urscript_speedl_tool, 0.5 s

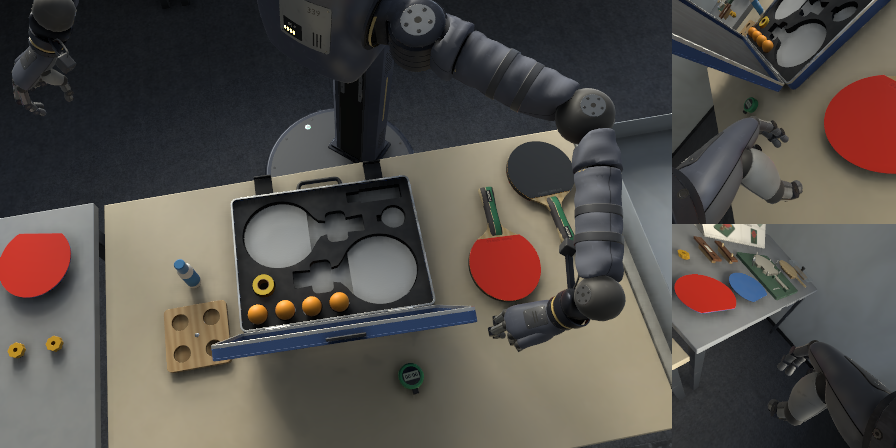R -615 964 688, 1 100 0, -90 0 -44, 46, tips 15 16 124, 24 77 126, 7 77 125, -10 40 66, -21 39 59. L 337 1072 229, 21 98 -3, 97 -21 9, 61, tips 15 -9 124, 24 -85 125, 6 -85 125, -10 -40 66, -21 -39 59. Base. Camera 1138, -2 92 39, 100 2 0

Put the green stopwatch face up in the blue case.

speedl(in_tool([0.000, 0.000, 0.000, 0.00, 0.00, 0.00]), a=5) # right
rq_move(133) # right
set_thumb([0.000, 0.000, 0.000]) # right
set_index([0.000, 0.000, 0.000]) # right
set_middle([0.000, 0.000, 0.000]) # right
set_ring([0.000, 0.000, 0.000]) # right
set_little([0.000, 0.000, 0.000]) # right
speedl(in_tool([-0.111, -0.214, -0.058, 0.26, -0.22, 0.30]), a=5) # left
rq_move(91) # left
set_thumb([0.000, 0.000, 0.000]) # left
set_index([0.000, 0.000, 0.000]) # left
set_middle([0.000, 0.000, 0.000]) # left
set_ring([0.000, 0.000, 0.000]) # left
set_little([0.000, 0.000, 0.000]) # left
set_base([0.000, 0.000, 0.000])
